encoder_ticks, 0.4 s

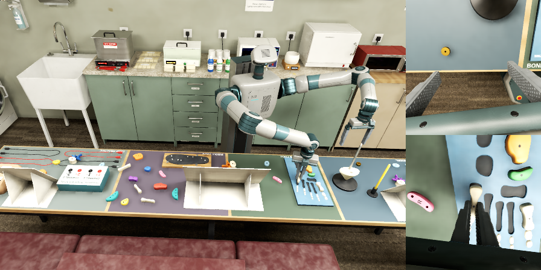R joints 104 10 -113 89 -75 70 110, 610 20 49, 0 0 -100, 58 81 0, 10. L joints 125 59 -122 105 106 -85 26, 564 399 166, 0 0 -100, -24 -97 0, 128. Torso joints 586. Base. Camera 1438 -879 1178, -74 28 -61, 34 94 2
3235,2158,764,3064,1196,2848,3299,10,3472,2717,662,3240,3258,1086,2349,128,586,0,0,2048

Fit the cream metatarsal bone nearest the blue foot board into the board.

3223,2152,745,3063,1185,2824,3302,0,3471,2717,661,3240,3258,1087,2349,128,587,0,0,2048
